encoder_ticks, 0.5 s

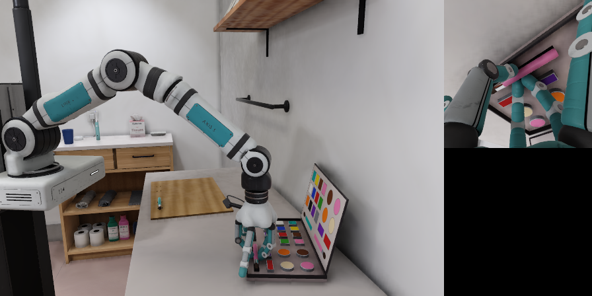R joints 5 54 75 0 50 -8, 706 -57 26, 0 0 -100, 100 4 0, 11, tips 0 -13 146, 104 -34 137, 8 11 147, -8 11 146, -107 -35 134. Torso joints 663. Base. Camera 717 -851 474, -12 97 -20, 99 12 -2
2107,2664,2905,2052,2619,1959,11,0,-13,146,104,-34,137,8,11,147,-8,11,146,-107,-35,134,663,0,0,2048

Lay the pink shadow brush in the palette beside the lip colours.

2109,2666,2904,2052,2619,1958,13,0,-15,146,105,-34,137,9,12,147,-9,12,146,-108,-35,134,663,0,0,2048
